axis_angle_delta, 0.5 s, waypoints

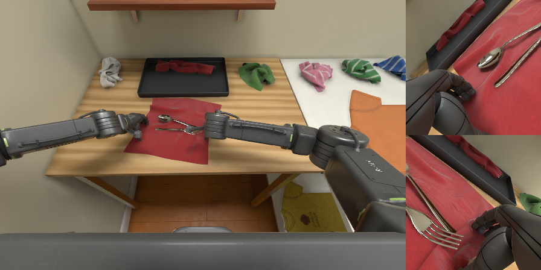R 517 -16 865, 5 10 -99, 100 -8 4, 70, tips 13 -2 105, 18 80 105, 4 80 105, -10 81 102, -23 82 89. L 510 239 865, 2 -4 -100, -99 17 -3, 62, tips 13 -2 105, 18 -77 105, 4 -77 105, -10 -78 102, -23 -76 91. Base. Head 0 57. Camera 124 1 1436, 54 0 -84, 0 -100 0

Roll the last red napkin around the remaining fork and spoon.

right position: 0.0 0.2 -0.6; rotation: 0.01 0.16 0.99 0.6; gripper: 7.0; thumb: 0.0 0.0 0.0; index: 0.0 0.0 0.0; middle: 0.0 0.0 0.0; ring: 0.0 0.1 0.0; little: 0.0 0.0 0.0
left position: 0.0 -0.2 -0.6; rotation: -0.94 0.35 -0.02 0.8; gripper: 6.2; thumb: 0.0 0.1 0.0; index: 0.0 0.0 0.0; middle: 0.0 0.0 0.0; ring: 0.0 -0.1 0.0; little: -0.1 -0.3 -0.1
base: 0.0 0.0 0.0
